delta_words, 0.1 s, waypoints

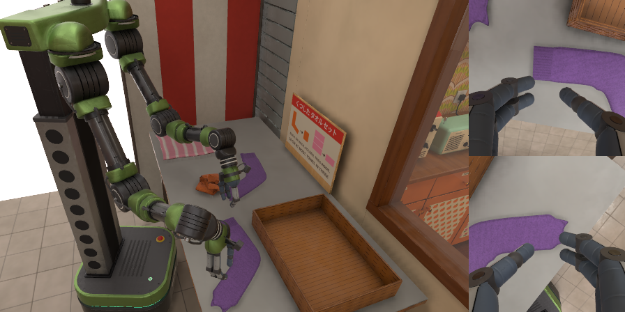R 2 793 607, 21 97 -12, -49 0 -87, 30, tips 0 -24 146, 12 23 147, -12 23 147. L 10 794 910, 0 100 0, 47 0 -88, 30, tips 0 24 145, 12 -23 146, -12 -22 146. Base. Camera 1713, 2 55 83, 100 -4 0

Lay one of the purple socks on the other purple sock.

R right 2 down 64 near 1 tipaway 3 tipleft 5 close 1t500500500i500499499m500500500 L right 1 down 64 tipaway 0 close 1t500499500i500500500m500500500 B500500500
